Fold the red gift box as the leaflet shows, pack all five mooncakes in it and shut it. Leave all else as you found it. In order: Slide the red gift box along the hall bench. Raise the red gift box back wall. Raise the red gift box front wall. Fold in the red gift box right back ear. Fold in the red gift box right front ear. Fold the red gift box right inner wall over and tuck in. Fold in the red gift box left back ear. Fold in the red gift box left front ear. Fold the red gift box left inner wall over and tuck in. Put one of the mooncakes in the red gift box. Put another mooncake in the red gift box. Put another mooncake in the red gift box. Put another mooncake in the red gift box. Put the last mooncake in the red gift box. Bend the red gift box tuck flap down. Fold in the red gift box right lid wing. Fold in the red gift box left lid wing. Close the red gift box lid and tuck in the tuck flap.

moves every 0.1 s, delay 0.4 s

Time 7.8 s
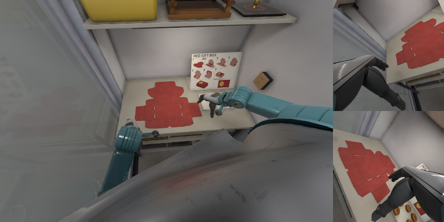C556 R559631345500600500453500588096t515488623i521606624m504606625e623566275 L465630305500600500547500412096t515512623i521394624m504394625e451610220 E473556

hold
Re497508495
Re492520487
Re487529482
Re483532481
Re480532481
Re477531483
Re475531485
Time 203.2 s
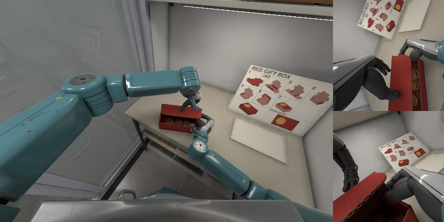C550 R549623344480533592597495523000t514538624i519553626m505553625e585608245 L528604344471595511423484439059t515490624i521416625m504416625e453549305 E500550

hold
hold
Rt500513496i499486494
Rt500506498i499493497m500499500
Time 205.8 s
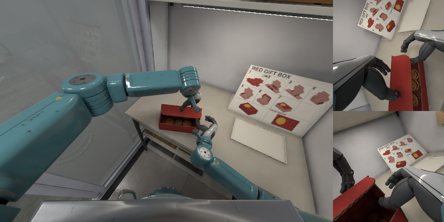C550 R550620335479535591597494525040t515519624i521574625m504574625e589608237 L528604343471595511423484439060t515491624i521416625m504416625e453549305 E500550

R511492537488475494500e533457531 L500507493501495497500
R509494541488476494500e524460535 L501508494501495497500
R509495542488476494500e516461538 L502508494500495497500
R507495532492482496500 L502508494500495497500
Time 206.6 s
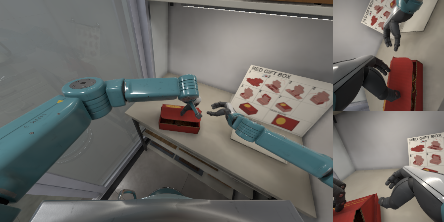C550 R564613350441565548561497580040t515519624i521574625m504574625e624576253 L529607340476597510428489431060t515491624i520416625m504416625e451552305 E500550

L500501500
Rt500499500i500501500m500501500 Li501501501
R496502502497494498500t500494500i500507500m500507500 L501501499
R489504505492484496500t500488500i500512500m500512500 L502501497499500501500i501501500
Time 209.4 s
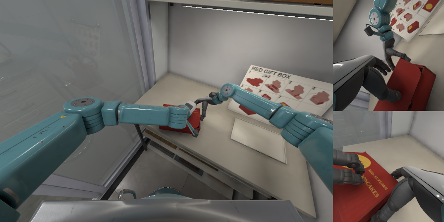C550 R547630355457580458474534591096t515482619i521614620m504612622e602568289 L529616341500595531445526421063t515494624i522416626m504416625e443567301 E500550

L498512492504506495500t499489500
Ri501493503 L499511490501507498500t499496500i500501500m500501500
R499500498 L499507490495504499500t499496500i500507500m500503500
L498502492487498499500t499497500
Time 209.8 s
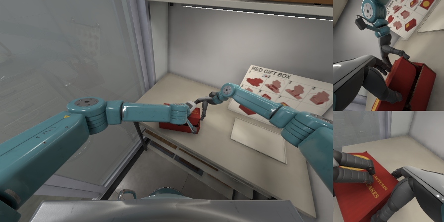C550 R547630355457580458475534591096t515482619i521615619m504613622e602568289 L530621345499596528440522423065t515496625i522416626m504416625e445566301 E500550

Ri501496502 L495499494482494500500
Ri501498501 L494497496481493501500t499494500i501507500
Ri500502499 L493497496481492500500t500494500i500507500
Ri500504498 L493497496481492500500t500494500e502490504
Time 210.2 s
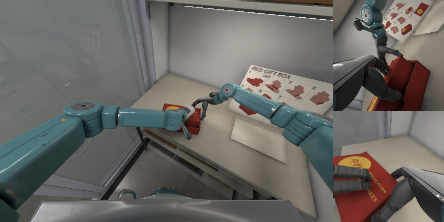C550 R547630355457580458475534591096t515482619i521611621m504612622e603567289 L530624341506596529436526427065t516494625i520412625m504416625e440569300 E500550

L495498498485494500500t500501500i500499500m501498500
L498499499i500496500
Li500496500
Lm500499500
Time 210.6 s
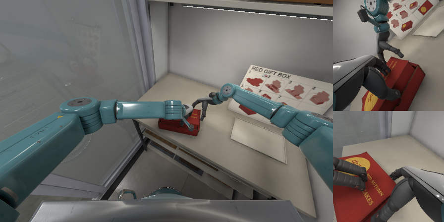C550 R547631355457580458474534590096t515482619i522608622m504612622e603567289 L528623338505600504445506417057t515489625i521417626m504417626e440566301 E500550

hold
L499504497
L496508493
L494512490m500501500
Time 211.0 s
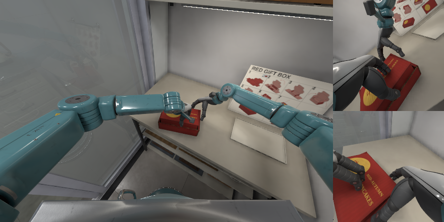C550 R547631355457580458474534590096t515482619i522612621m504612622e602567289 L526622337506599491449495414059t515490625i521416626m504415625e440564302 E500550

L493513489m500503500
L494511492m500504500
L497508496m500504500
L499507498
L500507499m500504501
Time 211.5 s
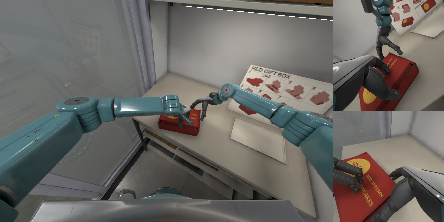C550 R547631355457580458474534590096t515482619i522612621m504612622e602567289 L525624335506600492449496414061t515490625i521416626m504412625e439565301 E500550

L500507499
L500507499
hold
L499507498498500501500
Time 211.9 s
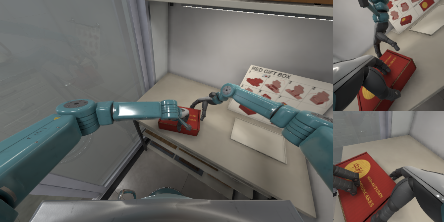C550 R547631355457580458474534590096t515482619i522612621m504612622e602567289 L524628333506600492449496414060t515490625i521416626m504415625e437567300 E500550

L499507498m500501501
hold
Lm500500501
hold
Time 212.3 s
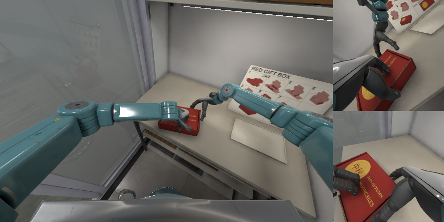C550 R547631355457580458474534590096t515482619i522612621m504612622e602567289 L524628333506600493449497414059t515490625i521416626m504417625e437568300 E500550

Lt500501500i500499500m500499501
R501497503 L499498498t500507500i500494500m500492502
R502492508 L499483498t500512500i500488500m500484502
R502484508 L495465500t500517500i500484500m501478500e492479508
R501477504 L488453499t500516498i500485498m500483498e484472509
R500472501 L483448498i500491498m500491499e480471507
R500471500 L482447498m500498500e481471505
R503472492504501497500 L486461499
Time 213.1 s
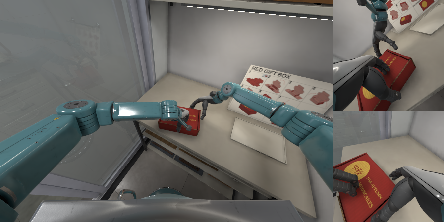C550 R547629356457580458474534590096t515482619i522612621m504612622e602566290 L524626332505599491449495414071t515496625i521410626m504409627e437567300 E500550

R508474479509502492500 L494482499m500501500
R511474469514503489500 L499496499
R512471463517503488500
R511471464517503489500
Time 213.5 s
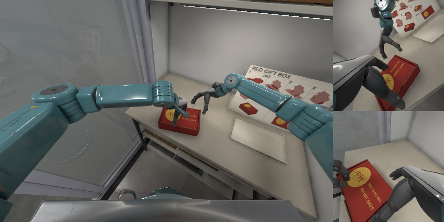C550 R547618357457580458474534591096t515482619i522612621m504612622e604561290 L517604332505599491449495414096t515511623i521398625m504393625e429555304 E500550

R506482477510502493500
R501494492
hold
hold
